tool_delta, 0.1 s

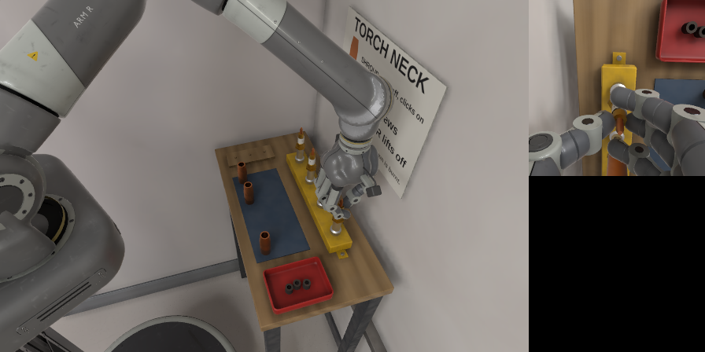R 158 609 486, 0 100 0, -97 0 -24, 9, tips 0 -14 174, 30 2 174, 0 18 179, -30 1 173. Base. Camera 1611, -2 73 69, 100 3 0

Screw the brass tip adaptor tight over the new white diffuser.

R503502500500500502491t500516492i500500500m500482493r500500500 B500500500
